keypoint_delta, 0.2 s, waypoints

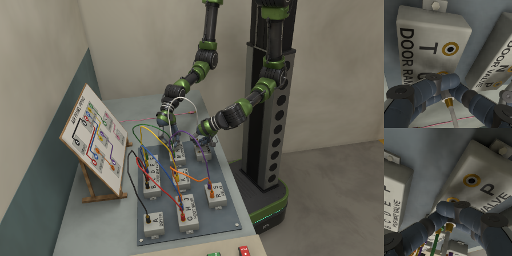R -136 751 1044, 13 85 -52, 78 23 58, 0, tips 0 -8 143, 12 -4 142, -12 14 146. L -16 755 1055, -38 85 38, -92 -28 -29, 0, tips 0 9 144, 12 4 141, -12 -13 146. Base. Camera 822, -3 54 84, 100 6 0

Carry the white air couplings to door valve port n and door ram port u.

R499505501500501501500501501t500520489i500491493m500475488 L502505501500500500500500500t500479489i500508495m500526487 B500500500
